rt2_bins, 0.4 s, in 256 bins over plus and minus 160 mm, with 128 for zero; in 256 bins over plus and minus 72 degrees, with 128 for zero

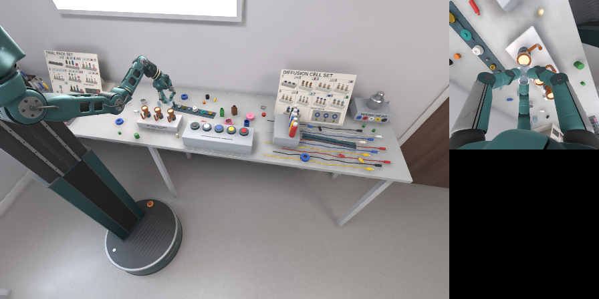R 46 570 200, 0 0 -100, -77 -64 0, 16, tips 0 -16 152, 13 8 153, -16 9 152. Base. Camera 827 -141 986, -31 53 -79, 88 47 -3

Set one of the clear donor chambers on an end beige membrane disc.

0 129 127 107 128 127 129 253 128 128 128 128 128 128 128 128 128 128 128 128
